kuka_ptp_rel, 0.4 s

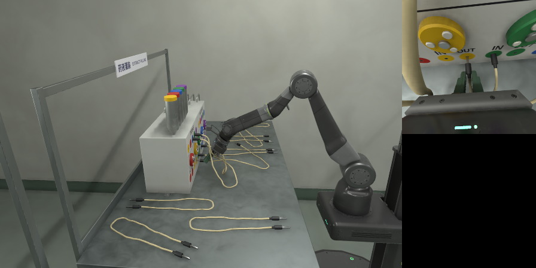R joints 9 40 76 11 27 -18, 712 -148 65, 60 0 -80, 0 -100 0, 13. Torso joints 341. Base. Camera 547 1106 686, 14 -92 -36, -99 -13 -5

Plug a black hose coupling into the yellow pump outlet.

PTP_REL {A1 0.01, A2 0.13, A3 0.14, A4 0.89, A5 -1.44, A6 -1.03}
GRIP(0.0)
